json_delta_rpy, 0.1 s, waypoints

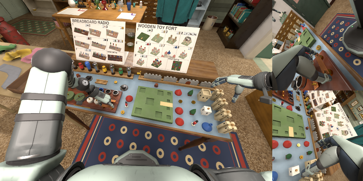R 401 -386 1018, -1 1 -100, 87 50 -1, 81, tips 13 -10 103, 18 89 104, 3 90 105, -11 90 102. L 434 191 810, -2 -1 -100, 17 98 -2, 47, tips 13 1 104, 13 -81 105, 5 -37 56, -9 -35 49. Base. Camera 126 0 1396, 59 1 -80, 2 -100 0

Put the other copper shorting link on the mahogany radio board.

{"right": {"position": {"x": -0.5, "y": -0.5, "z": 0.6}, "rotation": {"roll": 0.2, "pitch": -0.2, "yaw": -0.1}, "thumb": {"thumb_x": 0.0, "thumb_y": 0.1, "thumb_z": 0.0}, "index": {"index_x": 0.0, "index_y": -0.1, "index_z": 0.0}}, "left": {"position": {"x": 0.0, "y": 0.0, "z": -10.0}, "rotation": {"roll": 0.0, "pitch": 0.0, "yaw": 0.1}, "grip": 0.41, "thumb": {"thumb_x": 0.2, "thumb_y": -8.2, "thumb_z": 0.8}, "index": {"index_x": 0.2, "index_y": 7.6, "index_z": 1.0}, "middle": {"middle_x": 0.0, "middle_y": 0.0, "middle_z": -0.1}, "ring": {"ring_x": 0.0, "ring_y": 0.0, "ring_z": -0.1}}}
